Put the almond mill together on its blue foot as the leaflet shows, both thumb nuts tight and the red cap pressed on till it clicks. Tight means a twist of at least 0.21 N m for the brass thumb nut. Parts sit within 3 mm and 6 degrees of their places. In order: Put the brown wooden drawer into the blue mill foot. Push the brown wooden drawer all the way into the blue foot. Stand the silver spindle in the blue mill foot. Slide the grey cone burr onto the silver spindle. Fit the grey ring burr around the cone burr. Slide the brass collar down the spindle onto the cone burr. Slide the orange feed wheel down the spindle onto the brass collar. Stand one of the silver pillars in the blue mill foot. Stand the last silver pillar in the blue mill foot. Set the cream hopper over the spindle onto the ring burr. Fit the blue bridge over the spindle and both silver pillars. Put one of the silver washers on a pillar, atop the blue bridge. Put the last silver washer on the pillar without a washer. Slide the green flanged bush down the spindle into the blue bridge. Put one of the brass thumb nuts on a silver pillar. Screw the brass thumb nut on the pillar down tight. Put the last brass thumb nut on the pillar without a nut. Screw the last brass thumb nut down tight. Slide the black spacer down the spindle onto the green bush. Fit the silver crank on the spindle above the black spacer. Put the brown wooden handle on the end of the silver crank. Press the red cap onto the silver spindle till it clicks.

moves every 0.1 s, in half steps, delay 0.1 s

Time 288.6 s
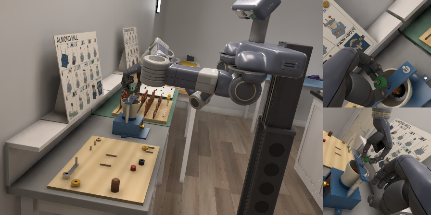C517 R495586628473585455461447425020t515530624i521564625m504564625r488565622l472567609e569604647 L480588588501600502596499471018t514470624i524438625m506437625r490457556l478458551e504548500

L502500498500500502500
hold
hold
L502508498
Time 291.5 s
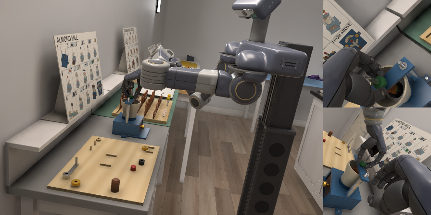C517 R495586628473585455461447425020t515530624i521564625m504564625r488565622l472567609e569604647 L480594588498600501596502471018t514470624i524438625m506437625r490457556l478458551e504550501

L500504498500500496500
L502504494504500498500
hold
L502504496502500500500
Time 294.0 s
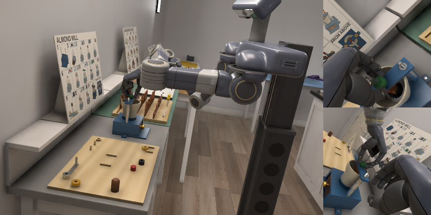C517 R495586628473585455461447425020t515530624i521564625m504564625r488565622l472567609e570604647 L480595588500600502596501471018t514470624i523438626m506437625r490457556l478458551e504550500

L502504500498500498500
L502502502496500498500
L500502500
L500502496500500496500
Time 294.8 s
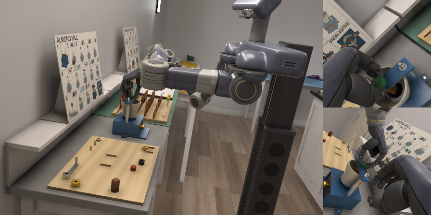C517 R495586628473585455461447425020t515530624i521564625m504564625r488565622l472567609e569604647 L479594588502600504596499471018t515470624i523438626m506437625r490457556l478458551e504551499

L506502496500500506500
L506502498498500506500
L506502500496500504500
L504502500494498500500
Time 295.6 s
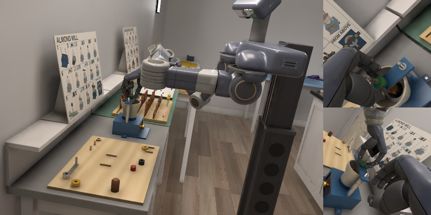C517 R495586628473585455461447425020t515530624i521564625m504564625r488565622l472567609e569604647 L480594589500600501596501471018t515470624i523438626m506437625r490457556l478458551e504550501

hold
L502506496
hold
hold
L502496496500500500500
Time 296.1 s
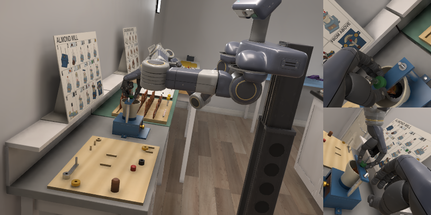C517 R495586628473585455461447425020t515530624i521564625m504564625r488565622l472567609e569604647 L480595588500600503596501471018t515470624i523438626m506437625r490457556l478458551e504551500

L502486496
L502488498
hold
hold
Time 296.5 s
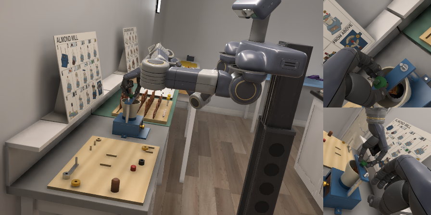C517 R495586628473585455461447425020t515530624i521564625m504564625r488565622l472567609e569604647 L479593588500600503596501471019t515470624i523438626m506437625r490457556l478458551e504550500

hold
hold
L502498496502500502500
L504498496504500504500
L504502498
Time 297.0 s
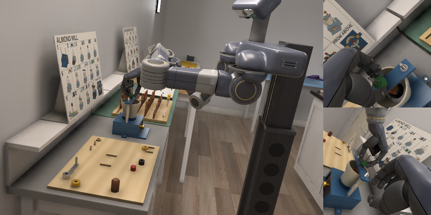C517 R495586628473585455461447425020t515530624i521564625m504564625r488565622l472567609e569604647 L480593588499600504596502471019t515470624i523438626m506437625r490457556l478458551e504550499

L502504498
L502506498t500488497i499508497e498496500
L502506498
L502504498
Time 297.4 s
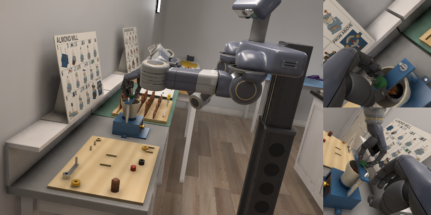C517 R495586628473585455461447425020t515530624i521564625m504564625r488565622l472567609e570604647 L480594588499600504596503471018t514471624i524438626m506437625r490457556l478458551e504550499

L502504498
hold
hold
L502502498496500500500
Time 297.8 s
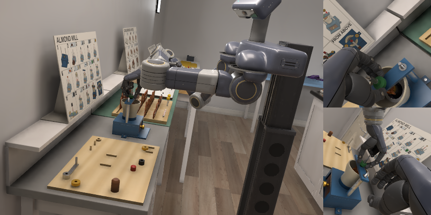C517 R495586628473585455461447425020t515530624i521564625m504564625r488565622l472567609e570604647 L480594588498600504596503471018t513471624i524438625m506437625r490457556l478458551e504550499

L502500500494500500500
L500500500498500498500t503488497
L498500496502500496500
L500498494506500498500
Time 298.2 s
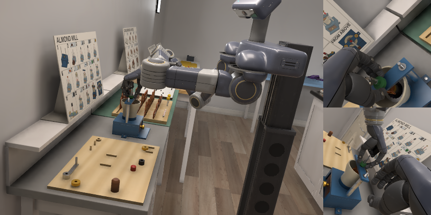C517 R495586628473585455461447425020t515530624i521564625m504564625r488565622l472567609e570604647 L479595589499600502596501471018t514471624i524438625m506437625r490457556l478458551e504550500

L501498492506500500500
L504498494506500502500
L506498496504500504500
L506498498500500506500
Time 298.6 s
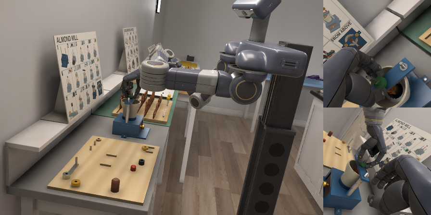C517 R495586628473585455461447425020t515530624i521564625m504564625r488565622l472567609e570604647 L480595588499600506596502471019t514471625i524438625m506437625r490457556l478458551e503551497

L506498500498500506500
L506498500496500504500
L504500502494500502500
L500500502494500498500
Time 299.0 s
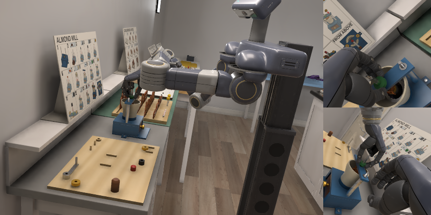C517 R495586628473585455461447425020t515530624i521564625m504564625r488565622l472567609e570604647 L480595588496600504596505471019t514471625i524438625m506437625r490457556l478458551e504550499

L498498500496500496500
L500500498502500496500
L502502494506500498500
L502502494
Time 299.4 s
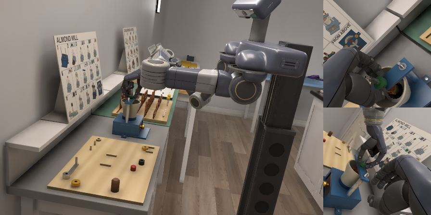C517 R495586628473585455461447425020t515530624i521564625m504564625r488565622l472567609e570604647 L480595588498600503596503471019t514471625i524438625m506437625r490457556l478458551e504551499

hold
hold
hold
L502502498
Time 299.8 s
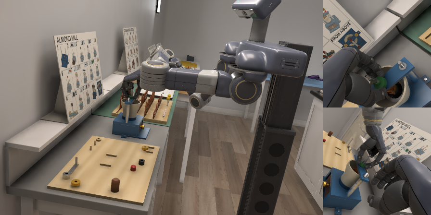C517 R495586628473585455461447425020t515530624i521564625m504564625r488565622l472567609e570604647 L480595588498600504596503471019t514471625i524438625m506437625r490457556l478458551e504551499

L502506498
hold
hold
Lt501491498i499505499m500503499
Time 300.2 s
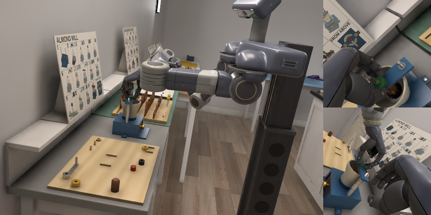C517 R495586628473585455461447425020t515530624i521564625m504564625r488565622l472567609e570604647 L480596588498600504596503471019t514471625i524438625m506437625r490457556l478458551e504552499

Lt500497500i500502500m500501500
Lt500501500i500499500m500499500
Lt500502500i500498500m500498500
Lt500503500i500496500m500496500
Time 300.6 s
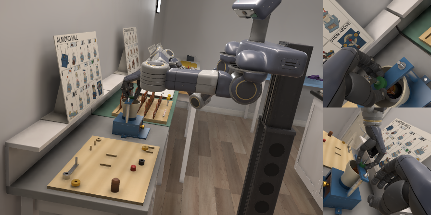C517 R495586628473585455461447425020t515530624i521564625m504564625r488565622l472567609e570604647 L480596588498600504596503471021t514473625i524437625m506436625r490457556l478458551e504552499

Lt500504500i500495500m500495500
Lt501506500i500490500m500493500r500500503l501502503
Lt501504499i500490500m500495500r500501504l500501503
Li500495500r500502507l500501504
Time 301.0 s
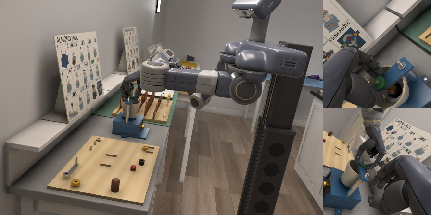C517 R495586628473585455461447425020t515530624i521564625m504564625r488565622l472567609e570604647 L480596588498600504596503471031t514477625i524432625m506431625r490457557l478458552e504552499

Li499500500r500501504
Li500502500r500499503l501502504
Lr500500502
Lr500500502l501501503
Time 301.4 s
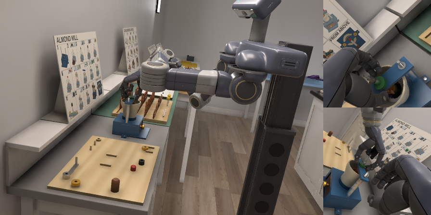C517 R495586628473585455461447425020t515530624i521564625m504564625r488565622l472567609e570604647 L480596588498600504596503471036t515479624i524428625m506428625r490458563l478461557e504552499

hold
Lr500501501
L502494498t500502500i500498500m500498500r500501501l500500501
L502476498
Re498500500 L504454496r500500501e500472502
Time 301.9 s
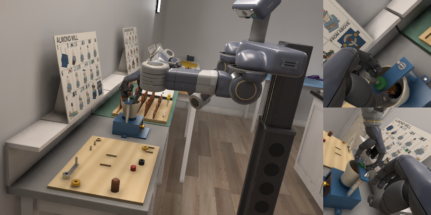C517 R495586628473585455461447425020t515530624i521564625m504564625r488565622l472567609e570604647 L480594588498600504596503471039t515480624i524427625m506426625r490460565l479461560e504551499

L504436494e502460500
Re500498502 L507428487e502464496
L518450467500496500500
L526482442498490500500
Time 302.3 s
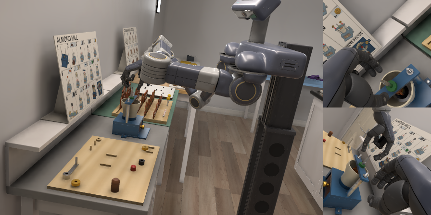C517 R495586628473585455461447425020t515530624i521564625m504564625r488565622l472567609e570604647 L481581585498600504596503472040t515480624i524426625m506426625r490460566l479461560e504543497

L533520425498488498500
L536546421498490498500e502524440
L536562421498490498500e506524437
L535566425498490498500
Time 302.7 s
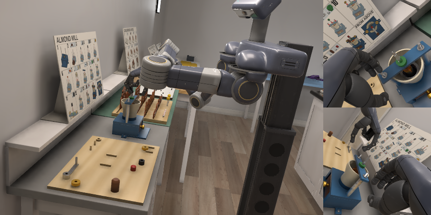C517 R495586627473585455461447425020t515530624i521564625m504564625r488565622l472567609e570604647 L488590568498600503598502480040t515480624i524426625m506426625r490460566l478461560e504547484

L535568427498490498500
L535568427498490500500
L535570427498490500500e518536445
L533572429498490498500e520530444
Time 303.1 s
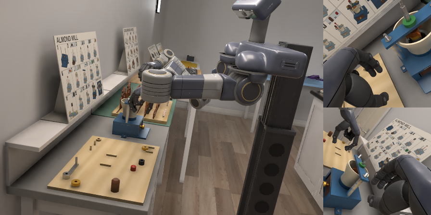C517 R495586628473585455461447425020t515530624i521564625m504564625r488565622l472567609e569604647 L495603555498600502599502487040t515480624i524426625m506426625r490460566l478461560e506554474

L533572431498490498500
L531570434498490498500
L526558444498490498500
L519542459
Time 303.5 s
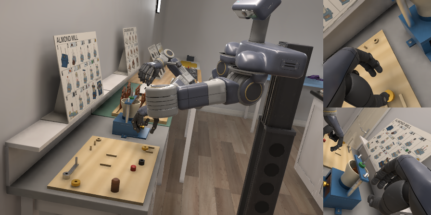C517 R495586627473585455461447425020t515530624i521564625m504564625r488565622l472567609e569604647 L502620539500600501600501495040t515480624i524426625m506426625r490460566l478461560e513563460

L511522479500498500500
L506506494500498500500e502498498
hold
hold
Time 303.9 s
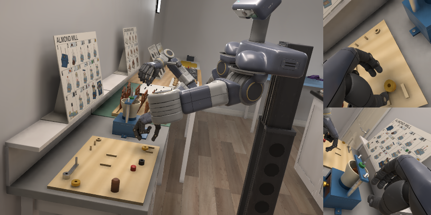C517 R495586627473585455461447425020t515530624i521564625m504564625r488565622l472567609e570604647 L503623536500600501600500497040t515480624i524426625m506426625r490460566l478461560e514564458

hold
hold
L500518498
L498536498
L500536498498500500500
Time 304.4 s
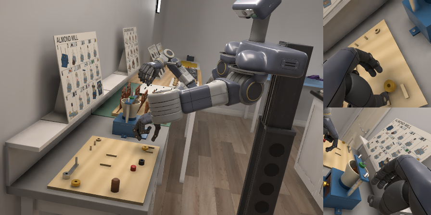C517 R495586627473585455461447425020t515530624i521564625m504564625r488565622l472567609e570604647 L503626536500600500600500497040t515480624i524426625m506426625r490460566l478461560e514566458

L500530498
L502526498e500506502
L502522498
hold
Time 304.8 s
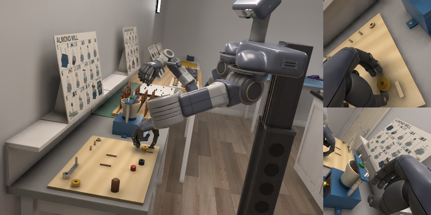C517 R495586628473585455461447425020t515530624i521564625m504564625r488565622l472567609e570604647 L502632536500600499600500497040t515480624i524426625m506426625r490460566l478461560e515569459

L502502500
hold
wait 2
Lt500496500i500504500m500504500
Li500505500m500505500
